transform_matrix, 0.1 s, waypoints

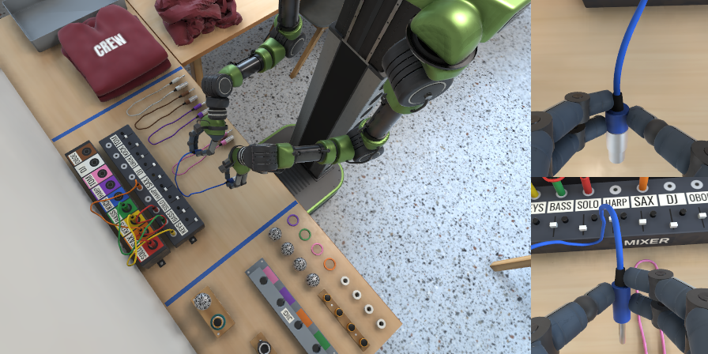R 481 -118 920, 65 -1 -76, 2 -100 3, 7, tips 0 -11 144, 12 11 146, -12 13 146. L 447 21 880, 37 1 -93, -10 -99 -5, 10, tips 0 13 144, 12 -12 146, -12 -16 147. Base. Camera 696 354 2020, -29 -22 -93, -77 63 9
right matrix: 0.764 0.020 0.645 0.481 0.033 -0.999 -0.009 -0.118 0.644 0.028 -0.764 0.920; gripper: 0.007; thumb: 0.000 -0.011 0.144; index: 0.012 0.011 0.146; middle: -0.012 0.013 0.146
left matrix: 0.924 -0.103 0.368 0.447 -0.114 -0.993 0.010 0.021 0.364 -0.051 -0.930 0.880; gripper: 0.010; thumb: 0.000 0.013 0.144; index: 0.012 -0.012 0.146; middle: -0.012 -0.016 0.147
base: 0.000 0.000 0.000

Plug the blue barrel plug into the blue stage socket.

right matrix: 0.671 0.025 0.741 0.498 0.036 -0.999 0.001 -0.113 0.740 0.026 -0.672 0.943; gripper: 0.000; thumb: 0.000 0.006 0.136; index: 0.012 -0.003 0.139; middle: -0.012 -0.004 0.138
left matrix: 0.835 -0.073 0.545 0.478 -0.097 -0.995 0.016 0.031 0.542 -0.066 -0.838 0.913; gripper: 0.000; thumb: 0.000 -0.005 0.135; index: 0.012 0.003 0.139; middle: -0.012 0.002 0.140
